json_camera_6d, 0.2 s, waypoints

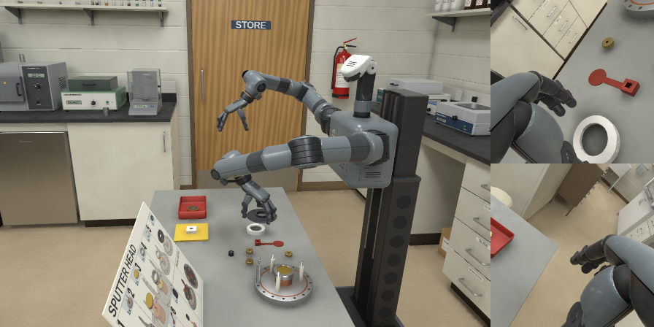R -53 -158 1657, -2 94 33, -99 1 -10, 96, tips 17 -13 122, 29 106 123, 6 107 125, -18 107 121. L 42 196 1357, -2 94 35, -94 -14 32, 78, tips 17 1 124, 28 -94 125, 6 -94 125, -13 -40 67. Base. Camera 681, 2 -95 -33
{"right": {"position": [-0.053, -0.158, 1.657], "rotation": [0.101, 0.333, -0.937, -0.995, 0.014, -0.103], "gripper": 0.096, "thumb": [0.017, -0.013, 0.122], "index": [0.029, 0.106, 0.123], "middle": [0.006, 0.107, 0.125], "ring": [-0.018, 0.107, 0.121]}, "left": {"position": [0.042, 0.196, 1.357], "rotation": [-0.352, 0.318, -0.880, -0.936, -0.136, 0.325], "gripper": 0.078, "thumb": [0.017, 0.001, 0.124], "index": [0.028, -0.094, 0.125], "middle": [0.006, -0.094, 0.125], "ring": [-0.013, -0.040, 0.067]}, "base": [0.000, 0.000, 0.000]}

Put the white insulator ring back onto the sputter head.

{"right": {"position": [-0.053, -0.158, 1.656], "rotation": [0.100, 0.326, -0.940, -0.995, 0.018, -0.100], "gripper": 0.096, "thumb": [0.017, -0.013, 0.122], "index": [0.029, 0.106, 0.124], "middle": [0.006, 0.107, 0.125], "ring": [-0.018, 0.107, 0.121]}, "left": {"position": [0.041, 0.218, 1.359], "rotation": [-0.370, 0.311, -0.876, -0.929, -0.142, 0.342], "gripper": 0.079, "thumb": [0.017, 0.001, 0.124], "index": [0.028, -0.094, 0.125], "middle": [0.006, -0.094, 0.125], "ring": [-0.013, -0.040, 0.066]}, "base": [0.000, 0.000, -0.001]}
